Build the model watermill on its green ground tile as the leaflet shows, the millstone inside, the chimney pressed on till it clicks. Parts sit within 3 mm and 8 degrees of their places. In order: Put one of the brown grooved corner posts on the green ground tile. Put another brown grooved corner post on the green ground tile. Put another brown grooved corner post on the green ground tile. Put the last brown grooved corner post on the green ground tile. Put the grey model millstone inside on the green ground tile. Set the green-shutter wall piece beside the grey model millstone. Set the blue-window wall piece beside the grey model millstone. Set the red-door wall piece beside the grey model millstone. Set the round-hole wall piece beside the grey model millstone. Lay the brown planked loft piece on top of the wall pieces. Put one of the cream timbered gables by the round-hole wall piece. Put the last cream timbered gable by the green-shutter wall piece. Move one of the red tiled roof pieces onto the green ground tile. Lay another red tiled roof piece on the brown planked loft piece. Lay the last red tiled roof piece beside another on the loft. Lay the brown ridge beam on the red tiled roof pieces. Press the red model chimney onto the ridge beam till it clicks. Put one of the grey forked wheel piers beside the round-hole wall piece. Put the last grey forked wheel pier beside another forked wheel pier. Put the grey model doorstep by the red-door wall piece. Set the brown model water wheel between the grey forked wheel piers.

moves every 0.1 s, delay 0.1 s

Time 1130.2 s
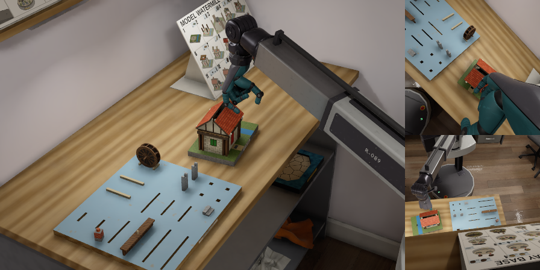C534 R531730622553580471427560533035t515510613i515585614m507537586r492531578l482532570e537680613

hold
hold
hold
hold
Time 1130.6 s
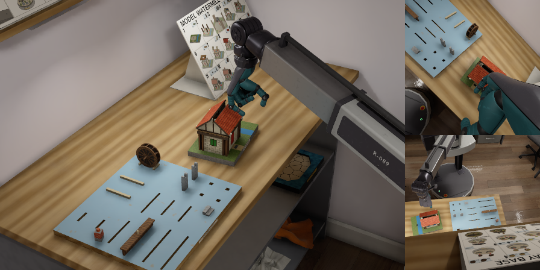C534 R533731621554579471427561532035t515510613i515585614m507537586r492531578l482532570e541681610

hold
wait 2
Rt500499500i500501501m499500501
Rt501495504i502506504m499505509
Rt502489507i504512506m498520527
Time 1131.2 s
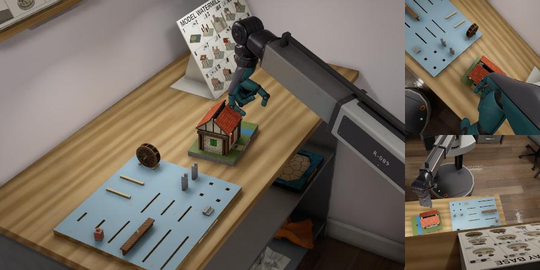C534 R533730621553579471427561532036t515510613i515586614m506537587r492531578l482532570e542680610

Rt500484508i505515504m499550535
Rt499485505i506512501m501560526
Rt499490502i505506500m502542512
Ri503503500m502525501
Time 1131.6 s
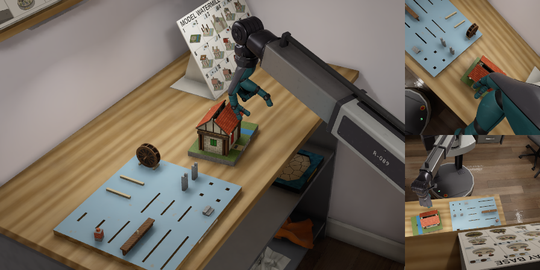C534 R533730621553579471427561532088t515493622i521602619m505589623r492531578l482532570e542680610

Rm500511499
Rm500507499
R497501497t500504500i501497501m500496499
R492502491501500502500t500508500i500494502m500491500
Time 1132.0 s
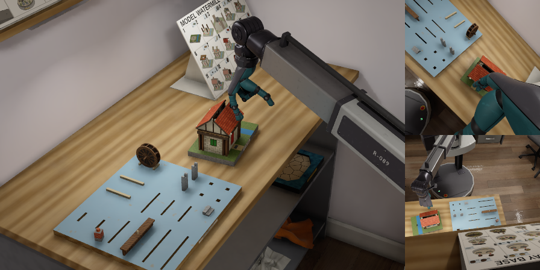C534 R533730621553579471427561532093t515490622i523604619m506605623r492531578l482532570e542680610

R484504483502501503500t500510500i500491503m500488500
R477507475503501505500t500511500i500490503m500489500
R472509468503501506500t500511500i500490502m500489500
R468511463504501507500t500512500i500490501m500489500
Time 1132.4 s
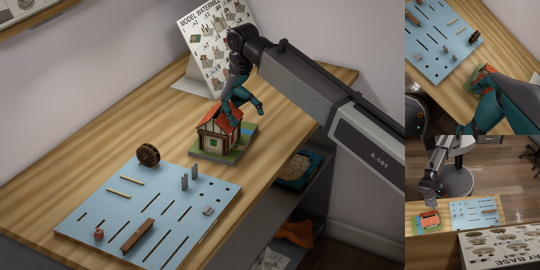C534 R526733613549583473425556535075t515502622i524593622m506591623r492531578l482532570e539682603

R465511461504501507500t500510500i500489501m500489500
R465511461504501507500t500507500i500489500m500488500
R465512460504502508500t500506500i500489500m500488500
R465512460504502508500t500505500i500490500m500495500
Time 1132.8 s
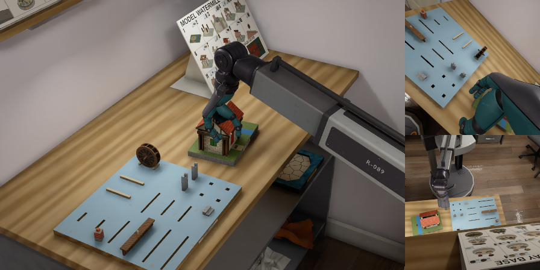C534 R511737597540589478420546539050t515513622i524580623m506577623r492531578l482532570e533686586

R465511461504501508500t500506500i500495500m500495500
R465511462504501508500t500507500i500495500
R466511462504501508500t500508500
R466512460504502508500t500500499i500496499m500497499r500500499
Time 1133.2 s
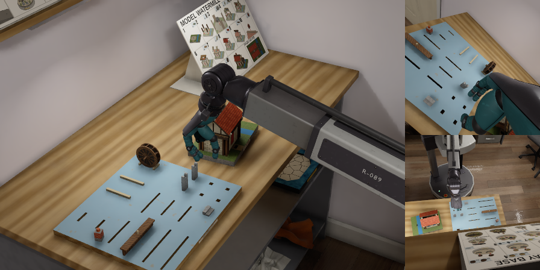C534 R496742581530594483417535543035t515521622i524572623m506571623r492531578l482532570e526691569

R466512460504502508500t499500500i500499500m500499500r499500500
R465512461504501508500t499502500m500501500
R465512462504501507500t500507499i500499500m500498500r500500499l501500500
R465512461504501508500t500501500i501500500m500501500r500500499
